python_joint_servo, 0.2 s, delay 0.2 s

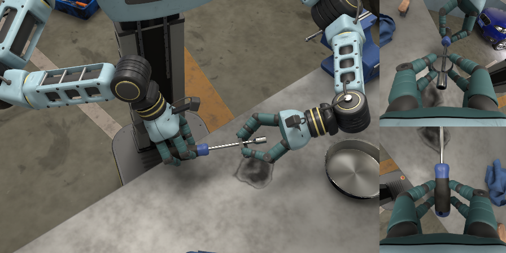R joints 52 45 -59 121 -119 78 -99, 453 -73 983, 28 35 -89, 94 -29 18, 20, tips 19 -19 129, 19 17 129, -19 21 130, -19 -21 130. L joints 53 38 -57 76 -56 77 -152, 489 61 997, -24 -87 -43, -94 10 33, 22, tips 19 19 130, 19 -19 130, -19 -19 130, -19 18 130. Torso joints 746. Camera 903 -221 1726, -55 20 -81, 33 94 0
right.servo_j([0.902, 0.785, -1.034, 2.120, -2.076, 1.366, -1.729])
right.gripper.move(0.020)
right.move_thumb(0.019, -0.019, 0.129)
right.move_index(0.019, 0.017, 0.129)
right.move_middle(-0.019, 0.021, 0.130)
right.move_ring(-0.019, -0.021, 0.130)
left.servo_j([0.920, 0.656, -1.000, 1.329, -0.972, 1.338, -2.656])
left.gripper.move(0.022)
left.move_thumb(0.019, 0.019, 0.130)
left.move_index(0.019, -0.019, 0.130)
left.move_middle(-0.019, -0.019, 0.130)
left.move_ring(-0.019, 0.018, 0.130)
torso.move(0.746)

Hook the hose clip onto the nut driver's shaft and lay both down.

right.servo_j([0.901, 0.787, -1.033, 2.122, -2.076, 1.364, -1.729])
right.gripper.move(0.005)
right.move_thumb(0.019, 0.000, 0.121)
right.move_index(0.019, -0.012, 0.114)
right.move_middle(-0.019, -0.014, 0.111)
right.move_ring(-0.019, 0.014, 0.111)
left.servo_j([0.907, 0.638, -1.009, 1.333, -0.985, 1.311, -2.658])
left.gripper.move(0.007)
left.move_thumb(0.019, 0.015, 0.129)
left.move_index(0.019, -0.011, 0.128)
left.move_middle(-0.019, -0.011, 0.128)
left.move_ring(-0.019, 0.010, 0.128)
